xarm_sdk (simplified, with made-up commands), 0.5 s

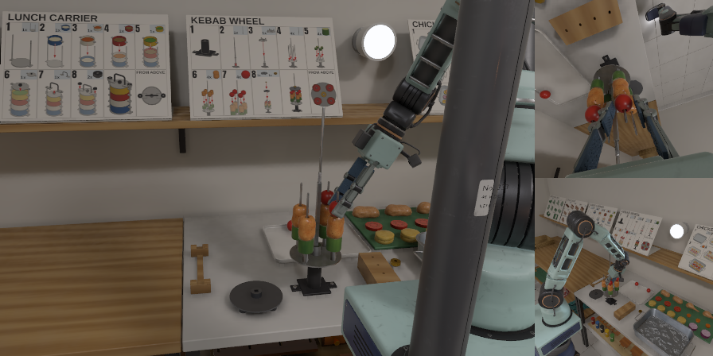R 454 43 236, 7 49 -87, -99 15 0, 41. Base. Camera -401 375 603, 93 -18 -32, -19 -98 1
arm.set_servo_cartesian([454.4, 42.6, 236.2, 179.7, 29.8, -99.0])
arm.set_gripper_position(255)
base.move(0.0, 0.0, 0.0)

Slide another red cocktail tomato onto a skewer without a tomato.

arm.set_servo_cartesian([455.0, 30.2, 254.2, 179.7, 29.8, -99.5])
arm.set_gripper_position(256)
base.move(0.0, -0.1, 0.0)
